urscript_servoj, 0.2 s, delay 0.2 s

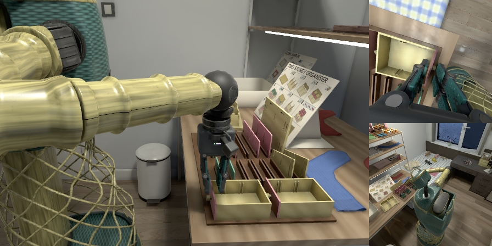R joints 100 95 72 130 84 85 -47, 471 -494 85, 0 -1 -100, -99 13 -1, 22. Torso joints 612. Base. Camera 299 -1028 460, 17 91 -37, 98 -18 1
servoj([1.7461, 1.6567, 1.2574, 2.2771, 1.4600, 1.4762, -0.8136])
rq_move(205)
set_torso([0.612])
set_base([0.000, 0.000, 0.0000])

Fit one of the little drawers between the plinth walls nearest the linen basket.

servoj([1.7551, 1.6508, 1.2239, 2.2716, 1.4444, 1.4568, -0.8109])
set_torso([0.605])
set_base([0.000, 0.000, 0.0004])
